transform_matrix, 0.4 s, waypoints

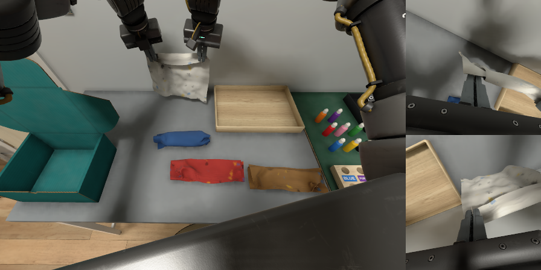R 675 -151 262, 31 -3 -95, 37 92 10, 2. L 716 19 263, 30 -12 -95, -6 -99 11, 2. Base. Head -14 55. Camera 120 -17 595, 56 -14 -82, -24 -97 0
right matrix: -0.875 0.369 0.314 0.675 0.380 0.925 -0.027 -0.151 -0.301 0.096 -0.949 0.262; gripper: 0.002
left matrix: 0.953 -0.057 0.297 0.716 -0.021 -0.992 -0.123 0.019 0.301 0.111 -0.947 0.263; gripper: 0.002
base: 0.000 0.000 0.000
head: -0.243 0.961

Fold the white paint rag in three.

right matrix: -0.870 0.370 0.325 0.680 0.382 0.924 -0.029 -0.153 -0.311 0.099 -0.945 0.270; gripper: 0.004
left matrix: 0.951 -0.053 0.306 0.721 -0.013 -0.991 -0.131 0.018 0.310 0.121 -0.943 0.271; gripper: 0.003
